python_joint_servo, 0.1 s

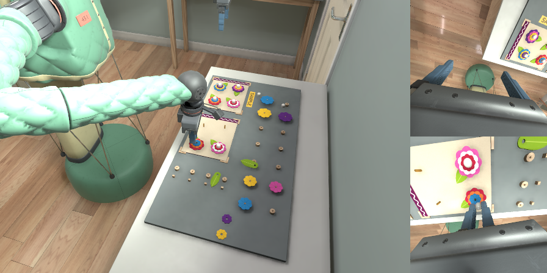R joints 109 66 -120 117 -89 75 46, 667 -379 56, 0 0 -100, 6 -100 0, 14. L joints 94 49 -84 118 -84 97 -111, 668 176 208, 0 0 -100, 0 -100 0, 110. Torso joints 580. Camera 838 -1006 739, -14 68 -72, 98 21 0
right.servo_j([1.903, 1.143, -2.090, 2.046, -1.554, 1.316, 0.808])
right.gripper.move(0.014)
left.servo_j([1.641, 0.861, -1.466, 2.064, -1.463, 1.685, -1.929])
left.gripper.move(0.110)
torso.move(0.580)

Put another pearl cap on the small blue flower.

right.servo_j([1.892, 1.126, -2.087, 2.031, -1.555, 1.307, 0.811])
right.gripper.move(0.000)
